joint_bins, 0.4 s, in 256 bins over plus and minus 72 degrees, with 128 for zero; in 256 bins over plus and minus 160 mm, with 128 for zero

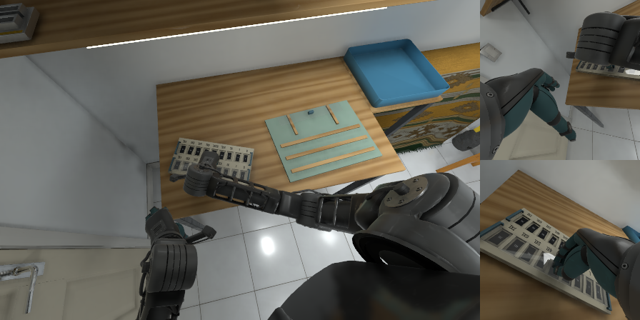R joints 8 6 -31 99 -29 -97 81, 492 -157 33, 5 1 -100, 57 -82 2, 6, tips 14 35 124, 22 55 125, 7 56 124, -10 43 56. L joints 15 20 -51 136 -6 -106 52, 368 47 179, 0 0 -100, -100 0 0, 96, tips 15 12 123, 21 -106 124, 4 -106 125, -13 -107 122. Torso joints 555. Base. Head -45 66. Camera 202 -42 757, 29 -29 -91, -71 -71 0

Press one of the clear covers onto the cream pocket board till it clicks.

129 128 128 130 128 125 126 0 128 128 128 128 128 128 128 128 128 128 128 128 128 128 128 128 128 128 128 255 128 128 128 128 128 128 128 128 128 128 128 128 128 128 128 128 128 128
